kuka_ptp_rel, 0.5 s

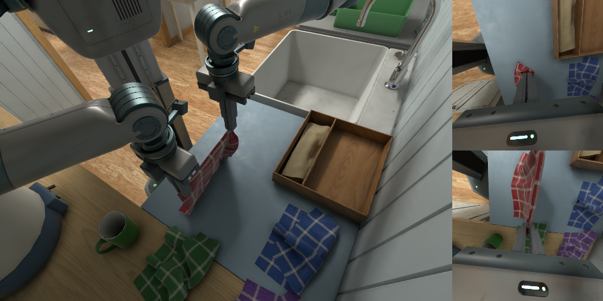R joints 81 27 -96 113 -101 83 -25, 513 -71 186, -1 0 -100, 92 39 -1, 9. L joints 76 36 -89 131 76 -92 28, 430 126 208, 0 0 -100, 92 39 0, 2. Torso joints 880. Base. Camera 802 -78 669, -54 25 -81, 55 83 -11

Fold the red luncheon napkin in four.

R: PTP_REL {A1 -0.87, A2 -3.72, A3 0.27, A4 -9.85, A5 0.41, A6 -1.20, A7 -6.00}
R: GRIP(6.4)
L: PTP_REL {A1 -0.31, A2 1.94, A3 -0.16, A4 -7.01, A5 -0.44, A6 2.40, A7 -8.62}
L: GRIP(4.6)
